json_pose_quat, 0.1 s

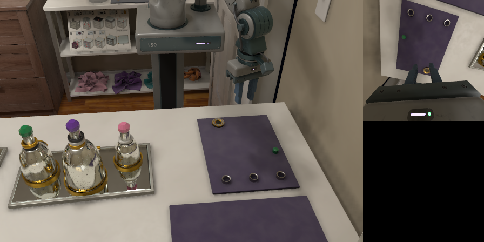R 608 197 191, 0 1 -100, 34 -94 -1, 31. Base. Camera 1404 -46 769, -77 6 -63, 7 100 0
{"arm": {"position": [0.608, 0.197, 0.191], "rotation": [0.003, -0.985, -0.174, -0.001], "gripper": 0.031}, "base": [0.000, 0.000, 0.000]}

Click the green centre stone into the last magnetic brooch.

{"arm": {"rotation": [0.003, -0.986, -0.168, -0.001]}}
